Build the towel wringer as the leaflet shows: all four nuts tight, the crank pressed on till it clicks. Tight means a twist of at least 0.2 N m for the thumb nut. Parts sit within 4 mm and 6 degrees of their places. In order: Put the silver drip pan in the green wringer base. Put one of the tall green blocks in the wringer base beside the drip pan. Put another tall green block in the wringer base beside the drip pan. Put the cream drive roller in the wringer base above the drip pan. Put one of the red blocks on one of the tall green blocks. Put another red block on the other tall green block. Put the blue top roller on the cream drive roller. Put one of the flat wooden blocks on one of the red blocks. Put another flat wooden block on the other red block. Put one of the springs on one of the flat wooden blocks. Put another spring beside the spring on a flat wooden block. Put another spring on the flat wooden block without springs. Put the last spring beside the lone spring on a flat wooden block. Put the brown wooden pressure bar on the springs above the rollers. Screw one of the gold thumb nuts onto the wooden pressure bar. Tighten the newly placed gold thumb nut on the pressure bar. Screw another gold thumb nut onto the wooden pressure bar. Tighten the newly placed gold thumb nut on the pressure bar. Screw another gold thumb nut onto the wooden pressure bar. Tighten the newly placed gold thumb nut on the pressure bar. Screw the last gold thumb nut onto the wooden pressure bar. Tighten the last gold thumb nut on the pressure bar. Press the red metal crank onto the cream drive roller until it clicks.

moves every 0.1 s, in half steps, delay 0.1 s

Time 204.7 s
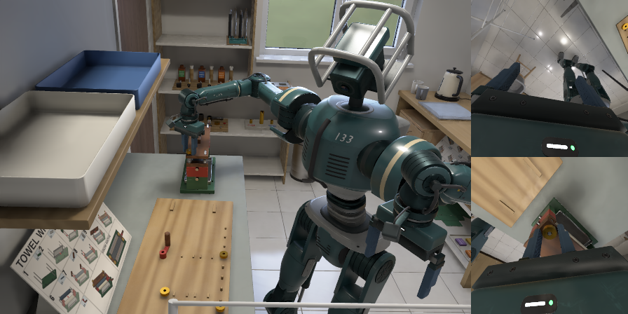C527 R466673590501600501411500546032e530615627 L584628390500600499447500585110e657594394

R500500500500386500500
R500500500500386500500e501506498
R500500500500386500500
R500500500500388500500
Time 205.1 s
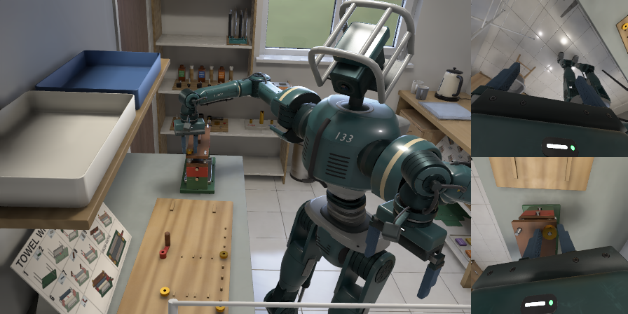C527 R466673590500600501406501465032e530615627 L584628390500600499447500585110e657594394

R500500500500388500500
R500500500500392500468e498502499
R500500500500426500500
hold
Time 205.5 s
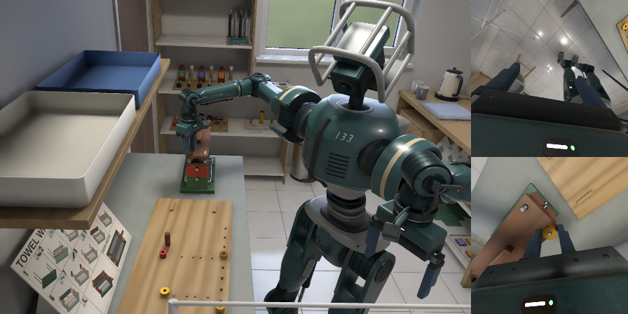C527 R466673590500600501461501408027e530615627 L584629390500600499447500585110e657594394

R500500500500528500500
R500500500500574500500
R500500500500596500500
R500500500500602500500e499506497
